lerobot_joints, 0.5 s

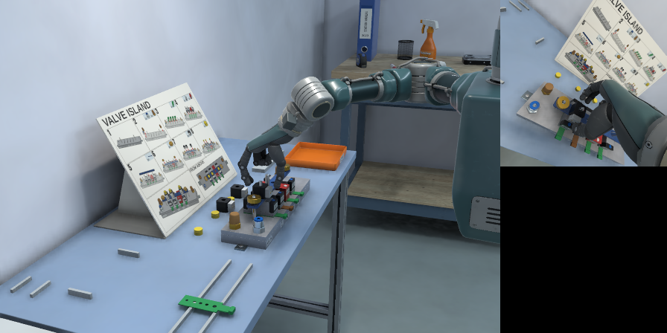R joints 83 60 -86 119 54 -68 60, 535 -163 111, 1 1 -100, 100 9 1, 51, tips 15 14 124, 24 80 125, 7 80 125, -10 41 66, -21 39 60. Torso joints 631. Base. Camera 51 859 556, 42 -84 -34, -89 -45 -1
{"j1.pos": 83.0, "j2.pos": 59.9, "j3.pos": -86.2, "j4.pos": 119.0, "j5.pos": 54.0, "j6.pos": -68.5, "j7.pos": 60.1, "grip.pos": 53, "thumb_x.pos": 14.7, "thumb_y.pos": 13.8, "thumb_z.pos": 124.1, "index_x.pos": 24.0, "index_y.pos": 79.9, "index_z.pos": 125.1, "middle_x.pos": 6.6, "middle_y.pos": 80.1, "middle_z.pos": 125.5, "ring_x.pos": -9.7, "ring_y.pos": 40.6, "ring_z.pos": 65.6, "little_x.pos": -21.4, "little_y.pos": 39.2, "little_z.pos": 59.5, "t1.pos": 631.0, "forward.pos": 0.0, "left.pos": 0.0, "turn_left.pos": 0.0}

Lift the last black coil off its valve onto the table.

{"j1.pos": 80.7, "j2.pos": 59.8, "j3.pos": -86.9, "j4.pos": 118.6, "j5.pos": 51.5, "j6.pos": -66.8, "j7.pos": 60.9, "grip.pos": 37, "thumb_x.pos": 15.3, "thumb_y.pos": 21.7, "thumb_z.pos": 123.6, "index_x.pos": 23.0, "index_y.pos": 74.2, "index_z.pos": 125.1, "middle_x.pos": 6.5, "middle_y.pos": 74.2, "middle_z.pos": 124.4, "ring_x.pos": -9.8, "ring_y.pos": 40.6, "ring_z.pos": 65.4, "little_x.pos": -21.3, "little_y.pos": 39.2, "little_z.pos": 58.5, "t1.pos": 631.1, "forward.pos": 0.0, "left.pos": -0.2, "turn_left.pos": 0.0}
